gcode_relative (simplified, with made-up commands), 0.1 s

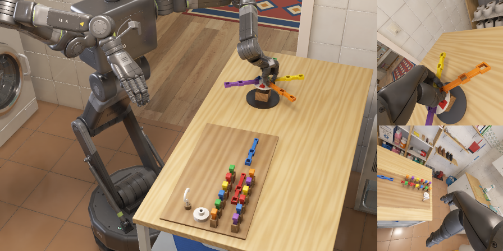R 432 -256 378, 0 0 -100, 100 0 0, 96, tips 15 -12 123, 21 106 124, 4 106 125, -13 107 122, -28 104 102. L 451 393 107, 2 3 -100, -5 -100 -3, 2, tips 16 -36 124, 16 -61 125, 7 -45 63, -10 -43 55, -22 -42 50. Base. Camera 1574 -1040 1352, -58 51 -63, 68 73 -3

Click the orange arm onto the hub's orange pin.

T1 G91 G1 X-0.4 Y-0.3 Z0.1
T2 G91 G1 X0.7 Y-0.2 Z-2.1 A0.0 B0.0 C0.0 S0.0
